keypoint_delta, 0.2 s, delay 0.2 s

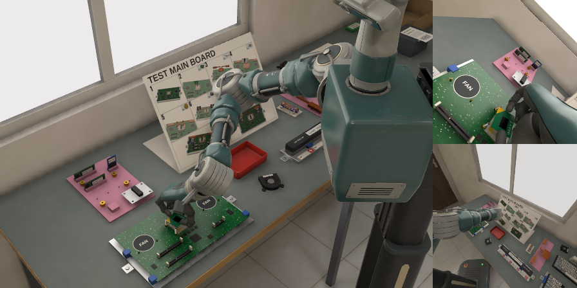R -104 960 886, -1 100 0, -82 0 58, 20, tips 17 22 107, 17 70 108, 6 45 64, -10 42 58, -22 41 52. Base. Camera 1802, 0 63 78, 100 0 0

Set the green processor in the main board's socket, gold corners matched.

R501498500487500510513501492t499502499i501496499m500500500r500500500l500500500 B500500500
